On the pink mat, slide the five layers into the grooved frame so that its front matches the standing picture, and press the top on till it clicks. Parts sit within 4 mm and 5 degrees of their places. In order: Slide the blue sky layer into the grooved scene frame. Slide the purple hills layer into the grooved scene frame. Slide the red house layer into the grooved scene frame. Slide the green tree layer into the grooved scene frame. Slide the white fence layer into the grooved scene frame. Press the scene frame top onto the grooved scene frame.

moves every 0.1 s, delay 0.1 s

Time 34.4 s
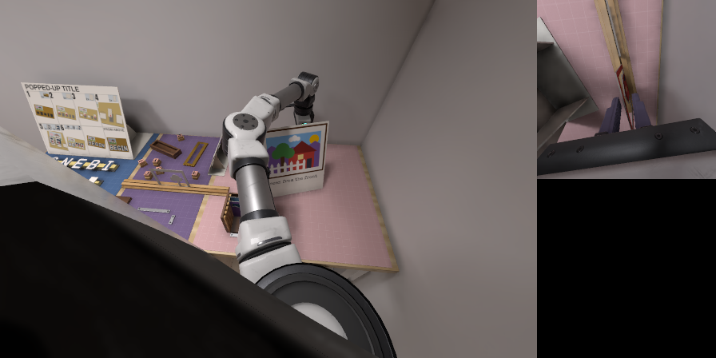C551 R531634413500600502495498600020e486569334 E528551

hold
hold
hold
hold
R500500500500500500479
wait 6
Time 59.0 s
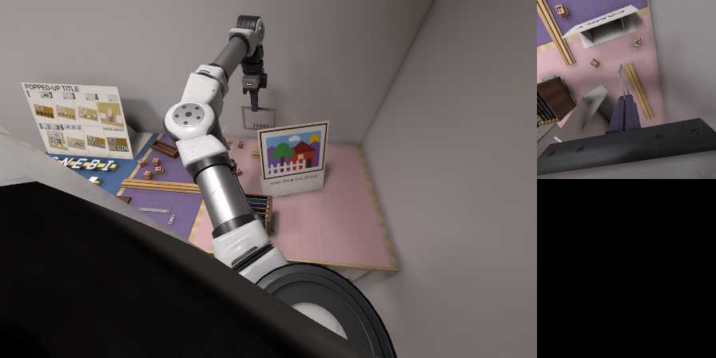C551 R485596407500600498519502598001e464556322 E528551

R462485465500539499500e461490466
R472491461500541499500e462492464
R482495459500542499500
R492498458500542499500e469497465
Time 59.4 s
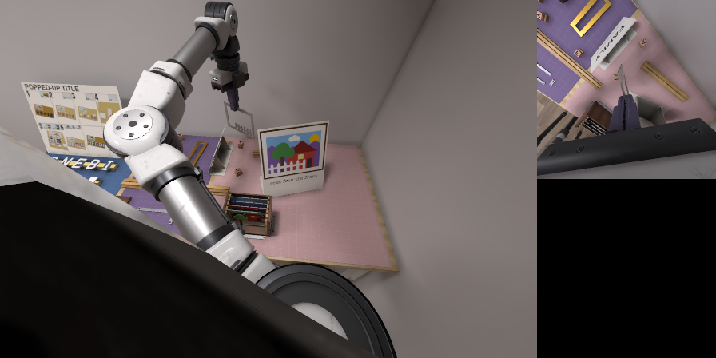C551 R470589393500600498566502575001e448552309 E528551

R498501457500542500500e473493463
R504503457499542500500e477495466
R507504456499542499500
R510506456499543499500e481503470
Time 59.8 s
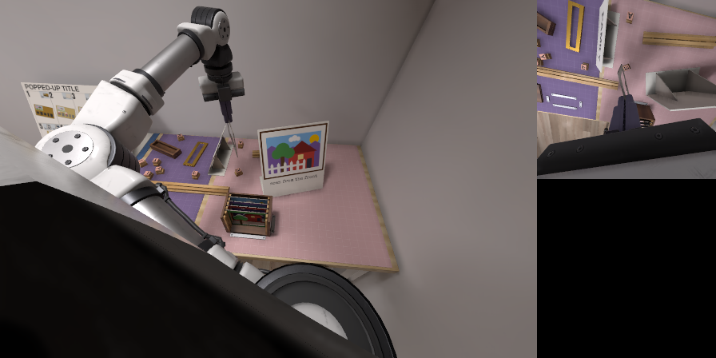C551 R468589375499600499596501526001e437550294 E528551

R512506456500543499500e484497468
R514506456500542499500e486499470
R514506456499542499500
R514507456499542499500e488503472
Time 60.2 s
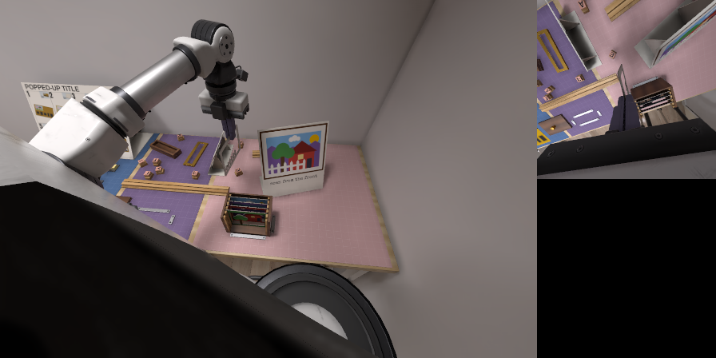C551 R473591357499600499595500468001e429550281 E528551

R514506456499542499500e490499471
R514506455500542499500e490504472
R515506455500543499500e492501471
R514506456500543499500e493503473
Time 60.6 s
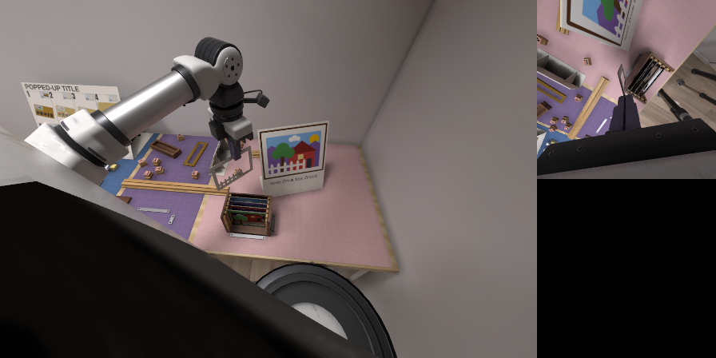C551 R478593339499600499561500420001e425551270 E528551

R514507457499541500500e493508477
R512511462499536500500e495506479
R510516470499529500500e496504481
R506520481499518499500e496507487
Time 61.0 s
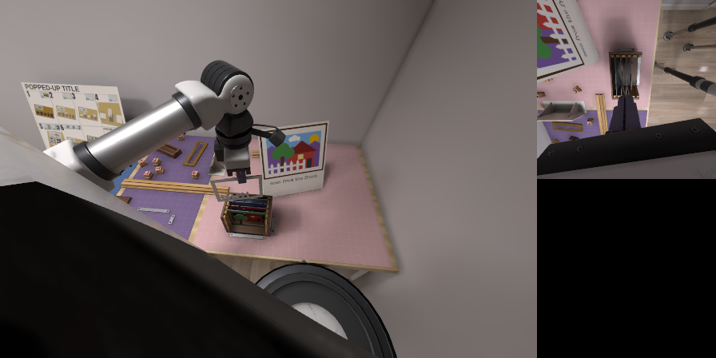C551 R483596322499600499508499400001e422553259 E528551

R504521491499509499500
R501514497
hold
hold
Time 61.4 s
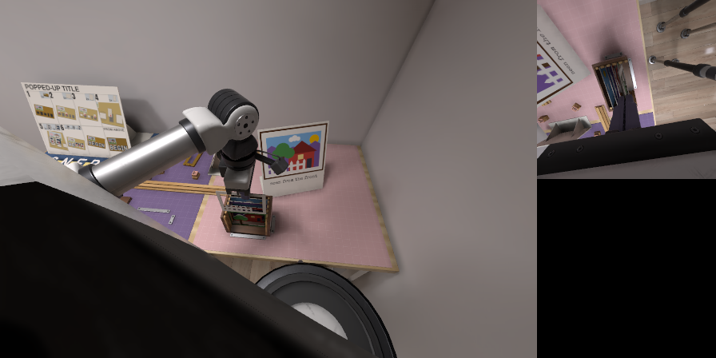C551 R485604317499600499491499400001e421556256 E528551

hold
hold
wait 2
R502502499
R503504498
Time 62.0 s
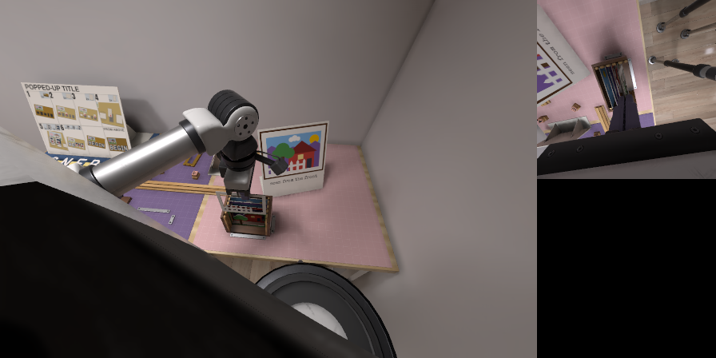C551 R485604317499600499491498400001e421556256 E528551

R502504498
R501504499
R500507500
R500511500
